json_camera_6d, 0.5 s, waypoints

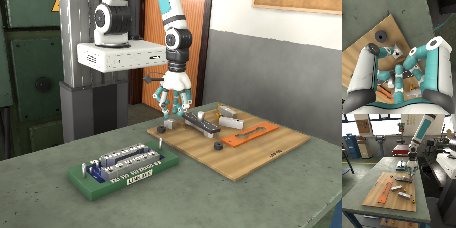R 10 -7 1088, -6 93 37, 68 -23 70, 33, tips 0 -33 147, 26 -8 108, 12 17 147, -12 17 146, -25 -9 108. Base. Camera 457, 6 -93 -36
{"arm": {"position": [0.010, -0.007, 1.088], "rotation": [-0.731, -0.289, 0.618, 0.680, -0.231, 0.696], "gripper": 0.033, "thumb": [0.000, -0.033, 0.147], "index": [0.026, -0.008, 0.108], "middle": [0.012, 0.017, 0.147], "ring": [-0.012, 0.017, 0.146], "little": [-0.025, -0.009, 0.108]}, "base": [0.000, 0.000, 0.000]}

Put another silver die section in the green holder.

{"arm": {"position": [0.008, 0.021, 1.097], "rotation": [-0.736, -0.288, 0.612, 0.674, -0.233, 0.701], "gripper": 0.034, "thumb": [0.000, -0.033, 0.147], "index": [0.026, -0.008, 0.109], "middle": [0.012, 0.016, 0.147], "ring": [-0.012, 0.017, 0.146], "little": [-0.025, -0.009, 0.108]}, "base": [0.000, 0.000, 0.000]}
